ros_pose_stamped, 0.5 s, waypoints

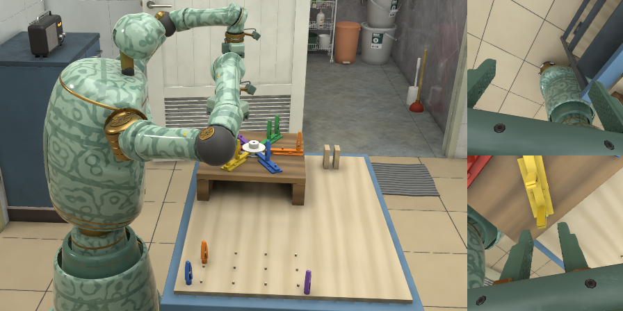R 393 -220 196, 0 0 -100, 68 -73 0, 30. L 526 298 216, -1 0 -100, 0 -100 0, 110. Base. Camera 99 -1628 864, 19 87 -44, 98 -21 1
right_pose: {position: {x: 0.3933, y: -0.2196, z: 0.1960}, orientation: {x: 0.930, y: 0.366, z: 0.001, w: 0.000}}
right_gripper: {position: 0.0301}
left_pose: {position: {x: 0.5256, y: 0.2985, z: 0.2164}, orientation: {x: -1.000, y: -0.001, z: 0.004, w: 0.001}}
left_gripper: {position: 0.1100}
base: {forward: 0.0000, left: 0.0000, turn_left: 0.000}

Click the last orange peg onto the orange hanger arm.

right_pose: {position: {x: 0.3299, y: -0.3753, z: 0.1705}, orientation: {x: 0.961, y: 0.277, z: 0.000, w: -0.001}}
right_gripper: {position: 0.0241}
left_pose: {position: {x: 0.5253, y: 0.2978, z: 0.2165}, orientation: {x: -1.000, y: -0.001, z: 0.004, w: 0.001}}
